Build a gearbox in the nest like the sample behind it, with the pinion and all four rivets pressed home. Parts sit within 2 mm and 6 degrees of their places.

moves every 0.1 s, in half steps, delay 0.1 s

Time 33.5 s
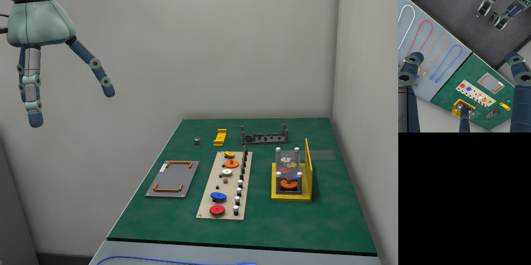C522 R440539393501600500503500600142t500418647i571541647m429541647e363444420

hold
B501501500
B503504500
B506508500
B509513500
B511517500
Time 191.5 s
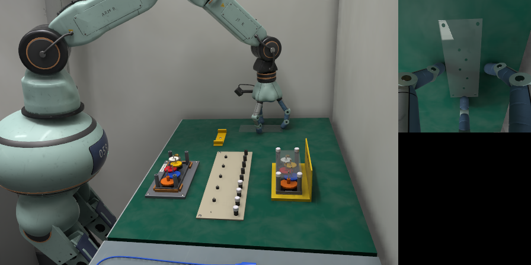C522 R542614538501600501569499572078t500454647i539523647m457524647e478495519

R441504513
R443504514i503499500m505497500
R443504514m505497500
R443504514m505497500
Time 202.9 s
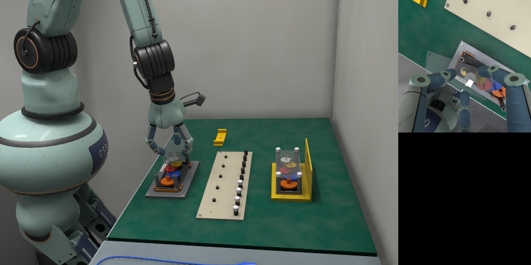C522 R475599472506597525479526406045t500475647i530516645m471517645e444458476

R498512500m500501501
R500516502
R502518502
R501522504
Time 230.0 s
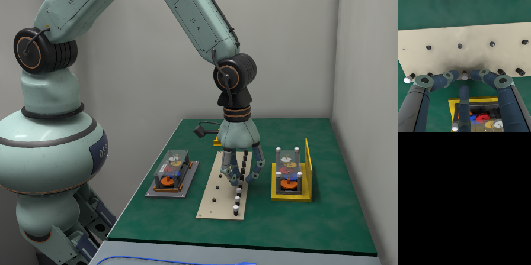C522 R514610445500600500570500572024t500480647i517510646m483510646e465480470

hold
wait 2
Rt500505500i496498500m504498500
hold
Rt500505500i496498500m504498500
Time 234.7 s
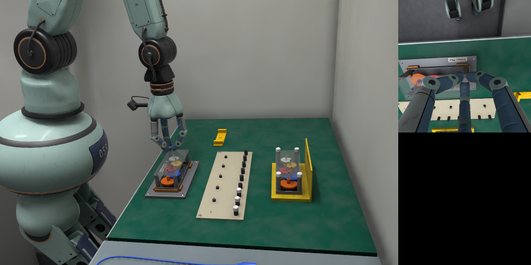C522 R470601480500600500570500572007t500489646i511506646m490506646e445456489

hold
Rt500504498i495497497m504497497
Rt500501499i498499499m501499499
Rt500499500i501501500m499501500
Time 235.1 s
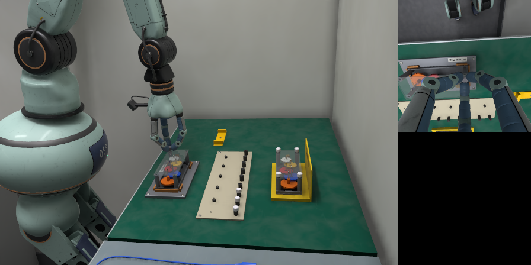C522 R470601480500600500570500572008t500489647i511506646m490506646e445456489

Rt500497500i503502500m497502500
Rt500495500i504502500m496502500
Rt500494500i505503500m495502500
Ri503502500m497502500
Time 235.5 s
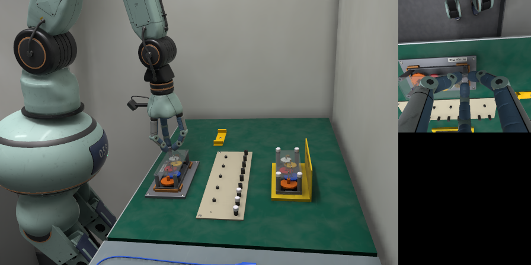C522 R470601480500600500570500572015t500485647i514508646m487508646e445456489

Ri501501500m498501500
hold
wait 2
R500496500
R500492500
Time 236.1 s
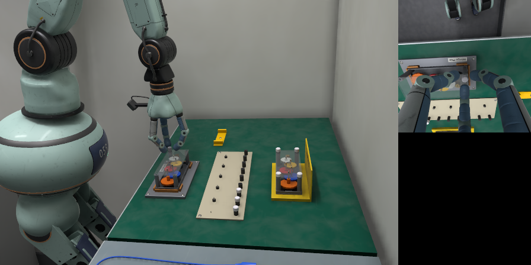C522 R470601480500600500570500572021t500481647i516509646m484509646e444455489

R500490500
R500488500
R500490500
R500492500
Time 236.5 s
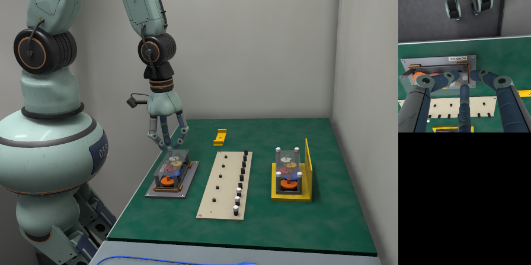C522 R471599480500600500570500572021t500481647i516509646m484509646e442454489

hold
hold
hold
Rt500505500i496498500m504498500
hold
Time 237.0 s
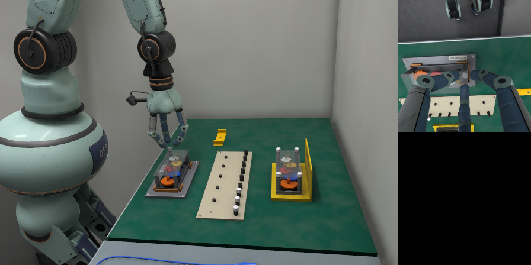C522 R470598480500600500570500572020t500482647i516509646m484509646e442454490

Rt500505500i496498500m504498500
Rt500505500i496497500m504498500
Rt500505500i496497500m504498500
Rt500505500i496497500m504497500
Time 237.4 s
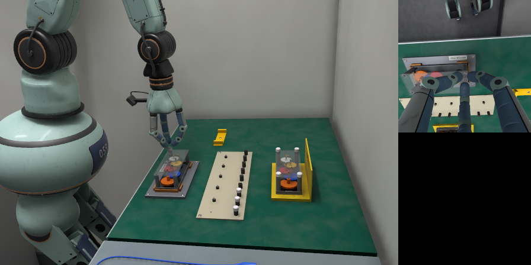C522 R470598480500600500570500572007t500489647i511506647m489507647e442454490

Rt500505500i495498500m504497500
Rt500505500i495498500m504497500
Ri495497500m504497500
Rt500503498i497498498m503498498
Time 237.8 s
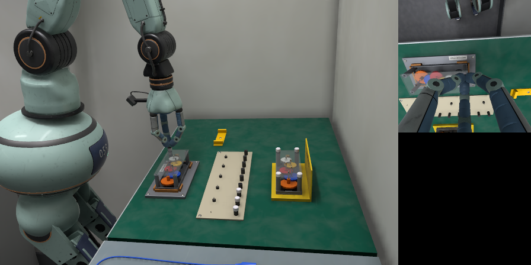C522 R470598480500600500570500572000t500493648i507505648m492504648e442454490

Rt500506497i494496496m506496496
Ri494496496
R500502500
R500510502
R500516502
R500516500
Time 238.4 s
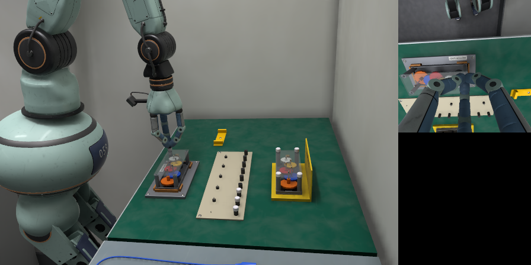C522 R470599480500600500570500572000t500494647i507504647m493504647e443455489

R500516500t500507497i492495496m507496497
R500522500t500509496i489493494m510494495
R502526500t500510495i488493493m511493494
R502532500i487492492m512492493
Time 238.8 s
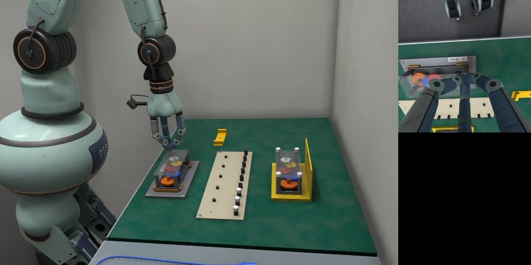C522 R470600480501600500569500572000t500495647i506505647m493504646e444455489

R502534500t500510495
R502534500
hold
hold
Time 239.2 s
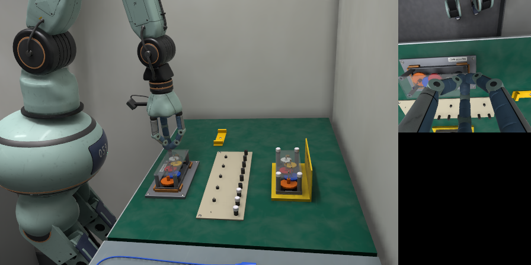C522 R470600480501600500569500572000t500495646i507505646m493505646e444455489

R502522500t500508496i489492494m511493495
R502510500t500501498i496496497m504497497
R502496500t500493500i504501500m496501500
R500482500t500491500i506503500m494503500
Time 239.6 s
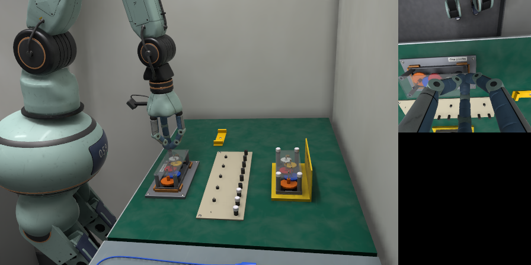C522 R470600480500600500569500572000t500494646i507504646m493504646e443455489

R500468500m494503501
R500464500
R500480500
R500494500
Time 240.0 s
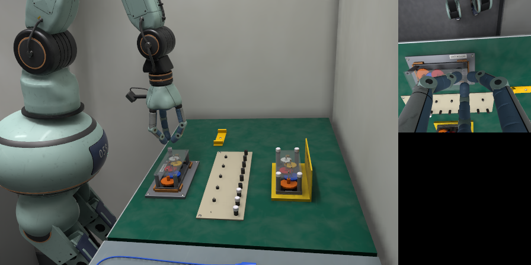C522 R470594480500600500569500572013t500486646i512507647m487507646e437451491

hold
hold
R512492488t500495500i505503500m496503500
R527486473
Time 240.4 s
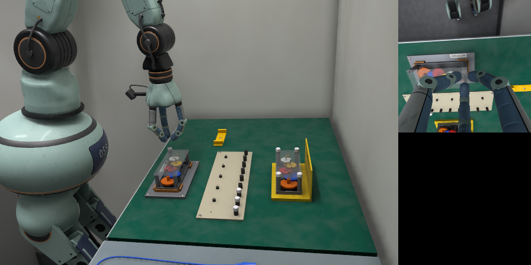C522 R471594480500600500569500572013t500485646i513507647m487507647e437451490

R546490451i504502500
R563502436t500498500m498501500
R570510428
R573514424
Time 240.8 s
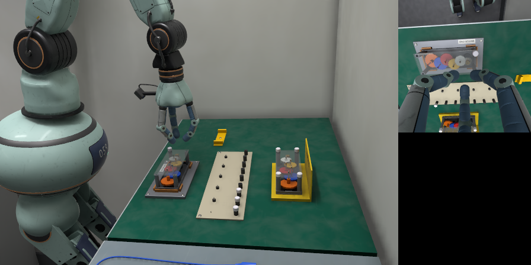C522 R482592468500600500569500572023t500480646i517510647m483510647e443455484

R571518424
R571524424
R573528426
R570530428
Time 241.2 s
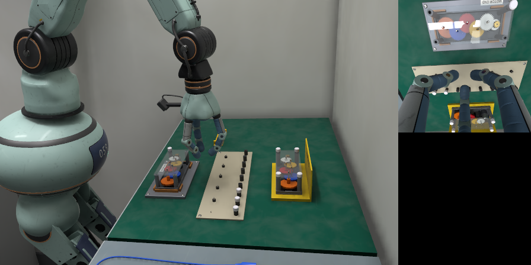C522 R498597451500600500569500572024t500480646i517510647m483510647e454466475

R563532434
R555534443
R540532461
R520526479
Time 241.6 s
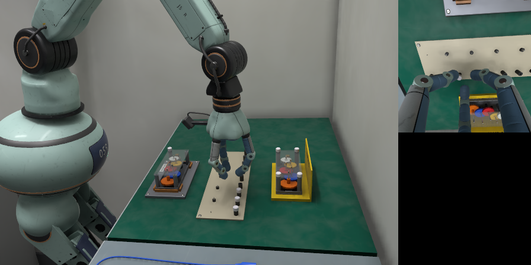C522 R511604438499600500569500572024t500480646i517510647m483510647e462477467

R508514491
hold
hold
hold
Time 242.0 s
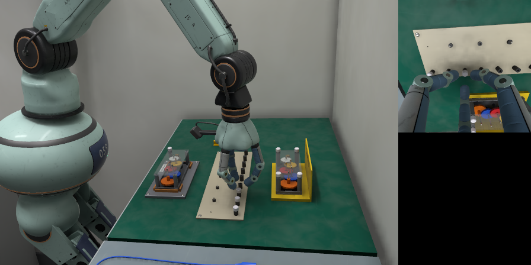C522 R513606436500600500569500572024t500480646i517510647m483510647e462479467

R500508500
R500514500
R500518500
R500516500
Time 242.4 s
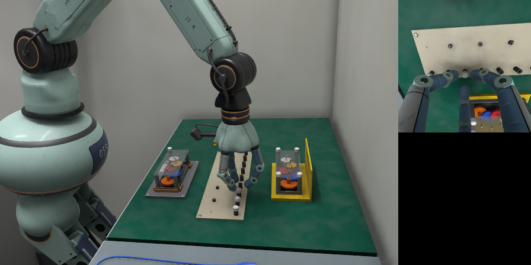C522 R513608436500600500569500572024t500480646i517510647m483510647e463480466

R500514500
R500512500
hold
R500502500
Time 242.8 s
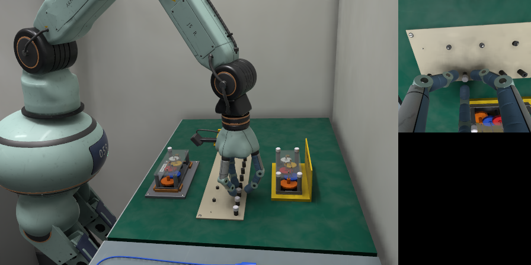C522 R513611436500600500569500572024t500480646i517510647m483510647e464482466

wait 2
Rt500504500i496498500m504497500
hold
Rt500504500i496498500m504497500
Rt500504500i495497500m505498500
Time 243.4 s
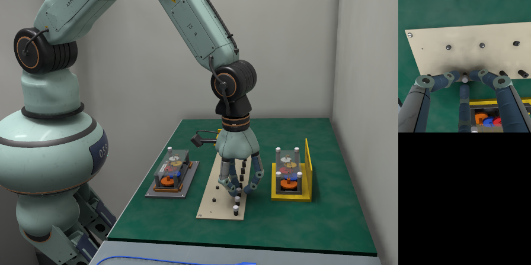C522 R513611436500600500569500572017t500483646i514508647m486508647e464482466

Rt500504500m505498500
Rt500504500i495497500m505498500
Rt500504501i499500500m503498500
Rt500501499i496498498m503498498
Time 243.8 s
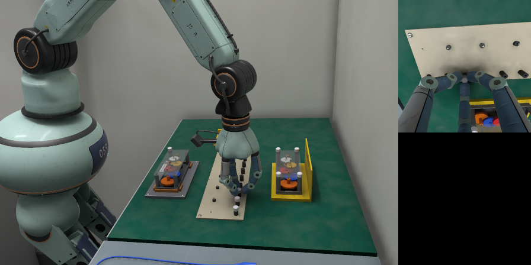C522 R513611436500600500569500572009t500487647i511506648m489506647e464482466

Rt500504497i492495495m507495495
Rt500505497i491495495m508495495
Ri492496496m507496496
hold
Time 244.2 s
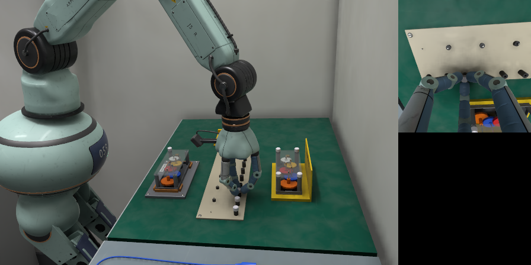C522 R513611436500600500569500572007t500488646i511506647m490506646e464482466

hold
R500484500
R496466501
R472454507
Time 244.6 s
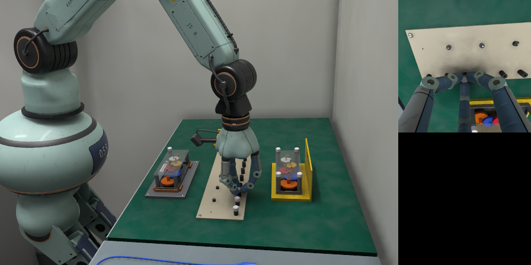C522 R513609436500600500569500572007t500488646i511506647m491506646e463480466

R448450515
R427454521
R414462523
R410474522
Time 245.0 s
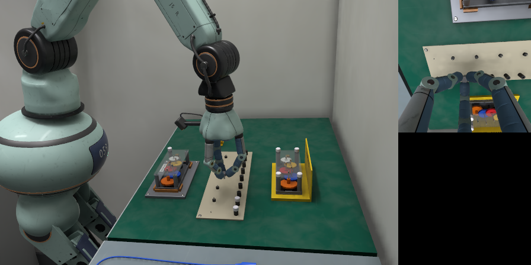C522 R500599439501600500570500572007t500488646i511506647m491506646e452467470

R410482524
R416490523
R425498521
R449510513
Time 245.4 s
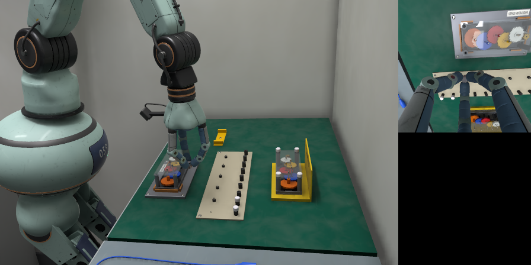C522 R481595444501600500570500572007t500488646i511506647m491506646e443458473

R472516507
R489512504
hold
R500500500
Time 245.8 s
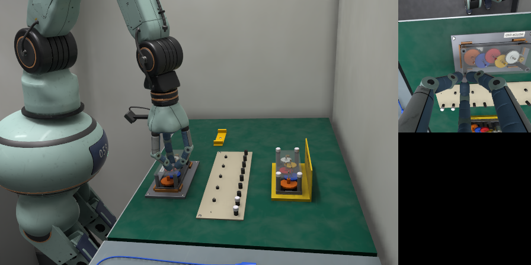C522 R476598446500600500569500572007t500488646i511506647m491506646e443459473

Rt500505497m505496497
hold
R502504498
R502510500
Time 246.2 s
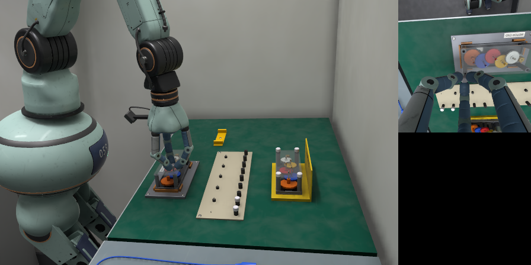C522 R476598446500600500569500572007t500488646i510506647m490506646e444459473

R502512500
R502512500
R500510500
R500510500
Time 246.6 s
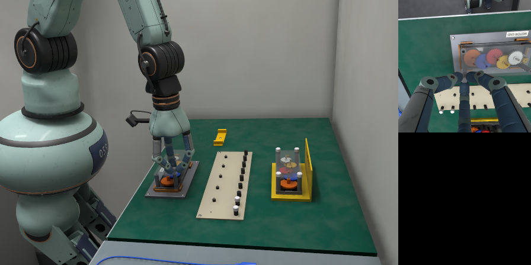C522 R476600446500600500569500572007t500488646i510506647m490506646e445460472

hold
hold
hold
Rt500502499i496499498m503498498
Rt500501500i499500500m501500500
